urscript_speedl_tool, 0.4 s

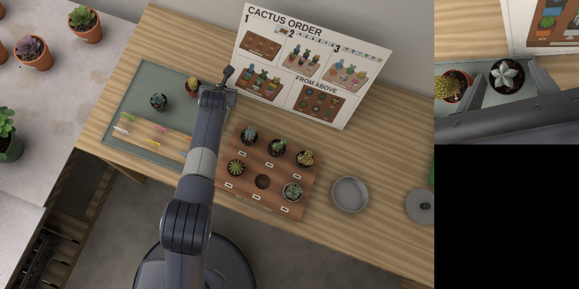R 10 974 448, 9 83 55, 99 0 -15, 66. Base. Camera 1048, 0 96 27, 100 0 0

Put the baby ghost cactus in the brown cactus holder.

speedl(in_tool([-0.013, -0.001, 0.029, 0.00, 0.02, 0.00]), a=5)
rq_move(101)
set_base([0.000, 0.000, 0.000])
